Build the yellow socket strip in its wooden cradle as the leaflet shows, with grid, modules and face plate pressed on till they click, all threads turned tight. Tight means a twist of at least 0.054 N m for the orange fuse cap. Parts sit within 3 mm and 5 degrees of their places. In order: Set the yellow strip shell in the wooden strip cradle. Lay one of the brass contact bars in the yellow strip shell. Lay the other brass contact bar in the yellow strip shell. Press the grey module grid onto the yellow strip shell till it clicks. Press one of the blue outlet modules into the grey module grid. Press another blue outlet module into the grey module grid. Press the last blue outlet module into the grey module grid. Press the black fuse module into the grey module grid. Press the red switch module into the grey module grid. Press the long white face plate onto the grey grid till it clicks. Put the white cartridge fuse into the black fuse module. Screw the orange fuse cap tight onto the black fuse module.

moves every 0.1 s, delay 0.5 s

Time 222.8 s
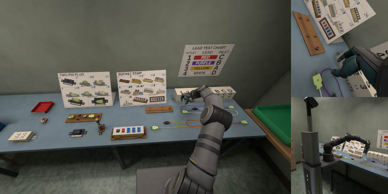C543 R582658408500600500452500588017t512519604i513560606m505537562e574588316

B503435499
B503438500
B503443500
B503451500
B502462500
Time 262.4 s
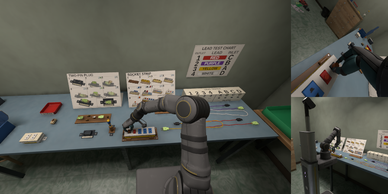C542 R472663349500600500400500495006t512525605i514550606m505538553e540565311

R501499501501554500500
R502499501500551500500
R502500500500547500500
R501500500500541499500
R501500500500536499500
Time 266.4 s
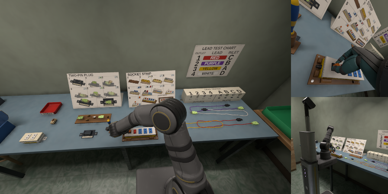C543 R471666346500600500543500590004t516527605i514549606m505538552e516565301

hold
hold
Rt500509497i500492497
Rt500504499i500496499
Rt500499500i501500500
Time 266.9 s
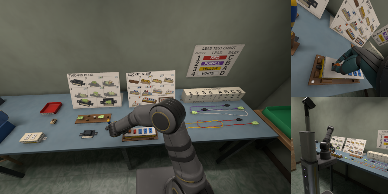C543 R471666346500600500544500590003t516528605i514549606m505538552e516565301

Ri501501500
Rt500499500i500502500
Rt500498500i499502500
Rt500496500i499504500
Rt499491499i499510499m500499504
R501499500t498487499i499515499m500499503
Rt498490499i500511499m500499507
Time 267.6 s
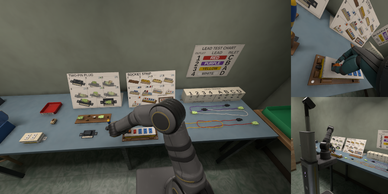C542 R473663349500600500544500590006t515526605i514551606m505538552e518562304

Ri500506500m500499506
Rt499498500m500500505
Rt499500500m500501503
Rm500501502
hold
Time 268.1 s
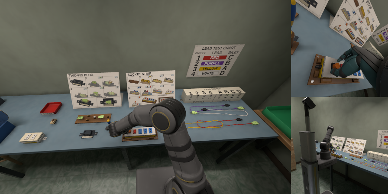C542 R473663349500600500544500590024t514514604i513565605m505536556e518562304

hold
R501498501
R501495500
R501489500
R502482499
R503475498
R507469493
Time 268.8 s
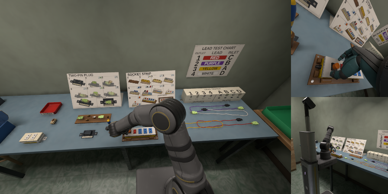C542 R473663349500600500544500590026t513513604i513566605m505537562e518562303

R512463487
R517459482
R519457479
R518463481
R514472485
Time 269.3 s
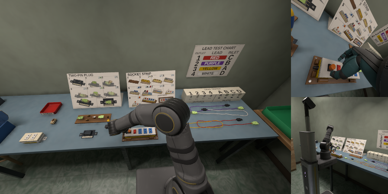C542 R474654348500600500544500590026t513513604i513566605m505537562e520558299

R509483491
R505491496
hold
R501499500
hold
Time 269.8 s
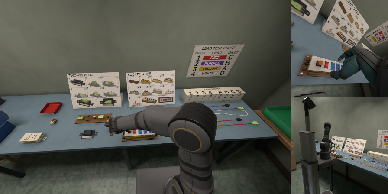C542 R480640341500600501544500590026t513513604i513566605m505537562e528549284

hold
hold
hold
hold
hold
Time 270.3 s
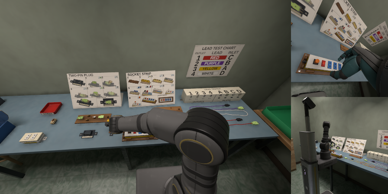C542 R481638340500600500544500590026t513513604i513566605m505537562e529548281

hold
hold
hold
hold
hold
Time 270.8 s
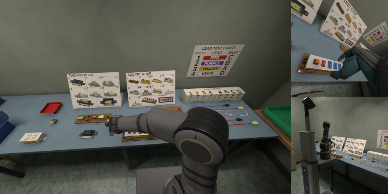C542 R481638340500600500544500590026t513513604i513566605m505537562e529548281

done
